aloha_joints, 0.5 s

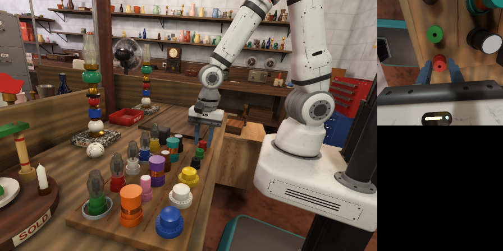R joints -27 15 138 0 27 -71, 360 155 56, -1 0 -100, 99 15 -1, 34. Torso joints 384. Camera 167 747 340, 37 -86 -35, -90 -42 9
[-0.478, 0.255, 2.417, -0.001, 0.475, -1.245, 0.31, 0.384]

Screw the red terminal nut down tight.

[-0.477, 0.254, 2.417, 0.001, 0.475, -2.359, 0.31, 0.384]
